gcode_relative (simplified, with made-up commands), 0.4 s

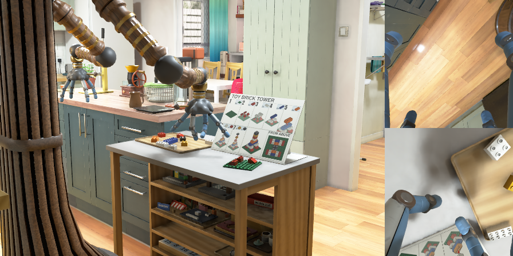R 602 -269 84, 0 0 -100, 93 37 0, 41, tips 0 -30 179, 146 0 158, 0 30 179, -146 0 158. L 454 674 188, 0 0 -100, 0 -100 0, 195, tips 0 110 179, 110 0 179, 0 -110 179, -110 0 179. Base. Camera -770 -1884 529, 62 76 -19, 77 -64 0

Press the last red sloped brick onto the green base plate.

T1 G91 G1 X33.6 Y103.0 Z0.4 A0.0 B0.0 C0.0 S41.0
T2 G91 G1 X0.1 Y0.3 Z-0.2
